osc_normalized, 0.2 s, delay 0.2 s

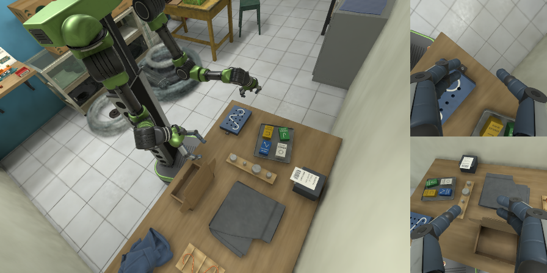R 446 -361 1144, 77 -2 -64, -3 -100 0, 60, tips 0 -39 145, 12 38 146, -12 38 146. L 584 196 931, -4 32 -95, 96 28 5, 60, tips 0 39 145, 12 -38 147, -12 -38 147. Base. Camera 692 -746 1873, -27 50 -82, 95 25 -16

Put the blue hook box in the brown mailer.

[0.006, -0.001, -0.003, 0.000, 0.000, 0.000, 0.05, 0.000, 0.000, 0.000, 0.000, 0.000, 0.000, 0.000, 0.000, 0.000, 0.003, 0.001, -0.002, 0.000, 0.000, 0.000, 0.05, 0.000, 0.000, 0.000, 0.000, 0.000, 0.000, 0.000, 0.000, 0.000, 0.124, -0.018, -0.136]
